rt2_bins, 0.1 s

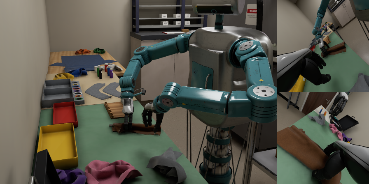R 460 -83 15, 0 2 -100, 33 94 1, 55, tips 18 11 124, 21 80 126, 5 82 125. L 433 176 125, 4 -17 -98, -25 95 -18, 30, tips 15 -24 124, 21 -69 125, 4 -69 125. Base. Camera 764 1115 589, -27 -91 -31, -96 28 0

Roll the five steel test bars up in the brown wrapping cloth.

0 132 129 128 128 128 118 149 128 128 128 128 128 128 128 128 128 130 130 129 128 128 132 176 128 128 128 128 128 128 128 128 128 128 128 128
